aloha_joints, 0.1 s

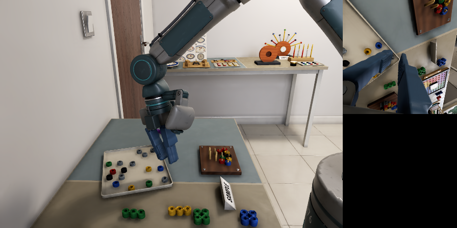R joints 5 35 97 7 62 -70, 545 -18 69, -23 12 -97, -84 47 26, 19. Torso joints 72. Base. Camera 426 544 432, 19 -91 -38, -98 -19 -3
[0.084, 0.605, 1.688, 0.117, 1.088, -1.215, 0.21, 0.072, 0.000, 0.000, 0.000]

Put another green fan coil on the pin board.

[0.009, 0.714, 1.527, 0.054, 1.153, -1.425, 0.21, 0.072, 0.000, 0.000, 0.000]
